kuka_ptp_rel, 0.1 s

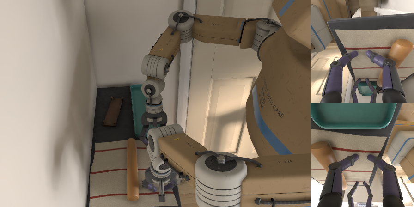R joints 93 27 -110 92 -57 7 -25, 413 -157 18, 0 26 -97, -100 -1 0, 20, tips 0 -17 146, 0 20 146. L joints 91 5 -108 79 -58 7 -14, 412 26 18, 0 -26 -97, 100 1 0, 19, tips 0 17 146, 0 -18 147. Torso joints 490. Base. Camera 466 608 828, -6 -78 -62, -100 7 0

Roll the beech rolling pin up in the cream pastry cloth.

R: PTP_REL {A1 -0.05, A2 -0.21, A3 -0.06, A4 -0.59, A5 0.04, A6 0.23, A7 -0.31}
R: GRIP(12.2)
R: SET_thumb({thumb_x 0.0, thumb_y 1.6, thumb_z 0.0})
R: SET_index({index_x 0.0, index_y -1.2, index_z 0.0})
L: PTP_REL {A1 0.06, A2 -0.08, A3 -0.02, A4 -0.34, A5 -0.02, A6 0.22, A7 -0.19}
L: GRIP(9.6)
L: SET_thumb({thumb_x 0.0, thumb_y -1.6, thumb_z 0.0})
L: SET_index({index_x 0.0, index_y 1.4, index_z 0.0})
